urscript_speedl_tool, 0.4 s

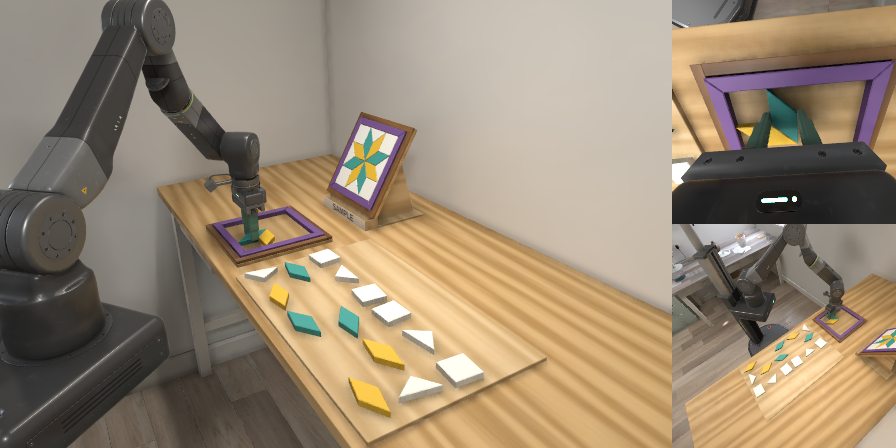R -238 553 1225, 0 100 0, -49 0 87, 37. Base. Camera 584, -1 40 92, 100 4 0

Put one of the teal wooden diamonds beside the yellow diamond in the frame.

speedl(in_tool([0.000, 0.001, 0.000, 0.00, 0.00, 0.00]), a=5)
rq_move(134)
set_base([0.000, 0.000, 0.000])
